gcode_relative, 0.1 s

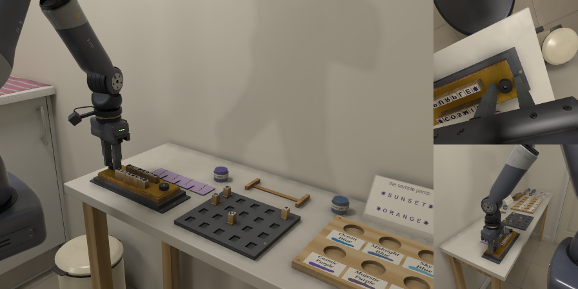R 427 115 47, 0 0 -100, -3 100 0, 33. Camera -95 -801 493, 66 66 -36, 71 -70 1

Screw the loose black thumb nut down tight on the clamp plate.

G91 G1 X0.5 Y-0.3 Z0.4 A0.0 B0.0 C-0.7 S19.8
